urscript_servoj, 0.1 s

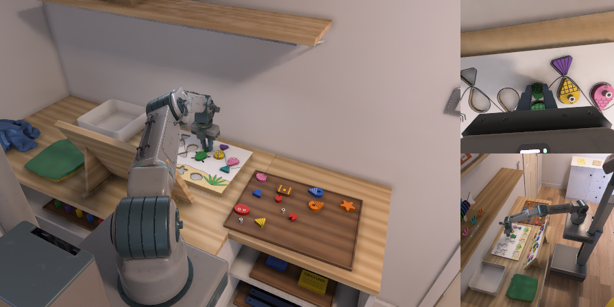R joints -31 80 -27 43 28 54 13, 741 256 38, 14 -1 -99, -2 -100 0, 21. Torso joints 613. Base. Camera -262 -325 861, 73 34 -59, 44 -90 2
servoj([-0.5408, 1.3975, -0.4735, 0.7520, 0.4955, 0.9393, 0.2207])
rq_move(205)
set_torso([0.613])
set_base([0.000, 0.000, 0.0000])

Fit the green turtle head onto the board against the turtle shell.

servoj([-0.5416, 1.3979, -0.4729, 0.7550, 0.4956, 0.9365, 0.2204])
rq_move(254)
set_base([0.000, 0.000, -0.0003])
